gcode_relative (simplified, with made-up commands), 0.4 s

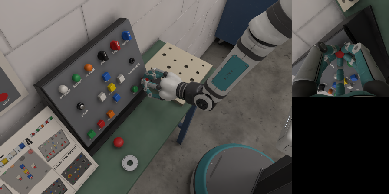R 637 192 118, 93 -1 -38, 1 100 0, 18, tips 0 -18 146, 16 -5 145, 9 14 145, -10 13 145, -17 -6 145. Base. Camera 341 665 831, 30 -47 -83, -82 -58 4

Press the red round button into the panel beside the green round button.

G91 G1 X10.4 Y0.2 Z-4.4 A0.0 B0.0 C0.0 S3.2
M100 (middle) 0.5 0.2 0.9
